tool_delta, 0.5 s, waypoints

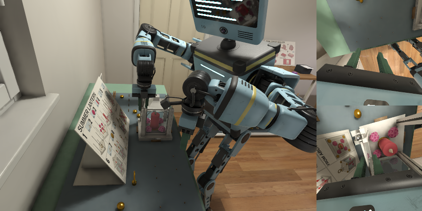R -34 501 806, 0 100 -1, 99 0 11, 20. L 128 422 487, 0 100 0, 35 0 93, 47. Base. Camera 1514, 4 51 86, 100 -8 0

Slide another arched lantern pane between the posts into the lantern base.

R523472420501501499500 L500500499500501500500 B500500500
